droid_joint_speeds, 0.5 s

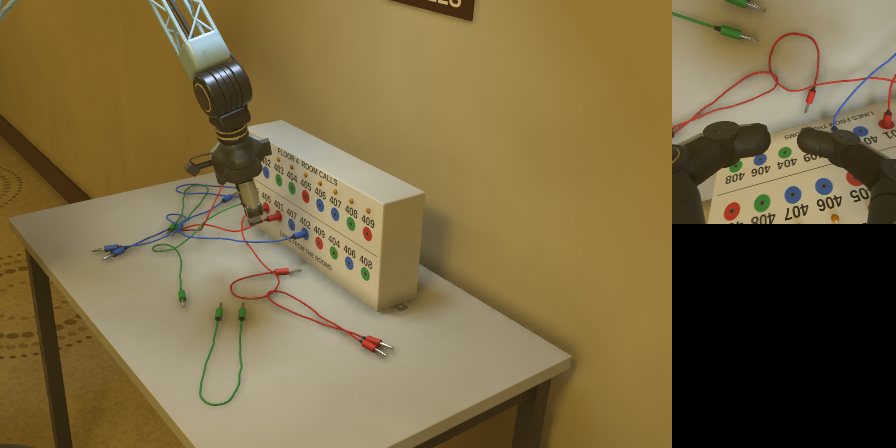R joints -11 41 -45 118 -112 -43 17, 638 -200 208, 22 13 -97, 11 98 16, 21, tips 0 -23 158, 30 124 157, 0 21 160, -30 125 157. Torso joints 663. Base. Camera 136 -1589 888, 40 81 -43, 90 -43 3

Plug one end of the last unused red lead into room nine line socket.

[0.02, 0.23, -0.24, -0.19, 0.12, 0.09, 0.89, 0.86, 0.000, 0.000, 0.000, 0.000, 0.000, 0.000, 0.000, 0.000, 0.000, 0.000, 0.000, 0.000, 0.000, 0.000, 0.000, 0.000]
